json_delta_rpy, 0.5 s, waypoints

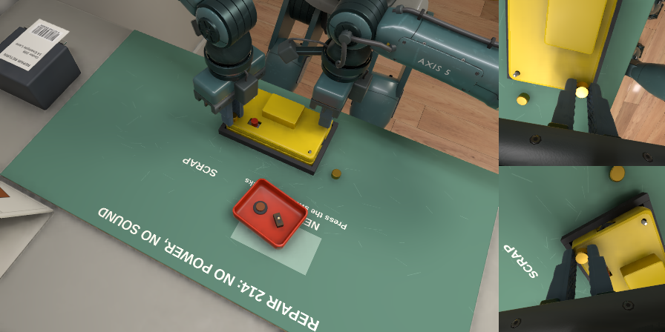R 406 -78 61, 0 0 -100, -96 29 0, 15. L 333 71 60, 0 0 -100, -100 1 0, 15. Base. Camera 756 134 617, -43 -22 -88, -46 89 0

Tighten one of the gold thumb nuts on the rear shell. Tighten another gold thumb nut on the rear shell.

{"right": {"position": {"x": -0.1, "y": 0.1, "z": 0.1}, "rotation": {"roll": 0.0, "pitch": 0.0, "yaw": -67.0}, "grip": 0.00}, "left": {"position": {"x": 0.1, "y": -0.1, "z": 0.1}, "rotation": {"roll": 0.3, "pitch": 0.0, "yaw": -67.3}, "grip": 0.00}, "base": {"forward": -0.2, "left": -0.1, "turn_left": 0.0}}
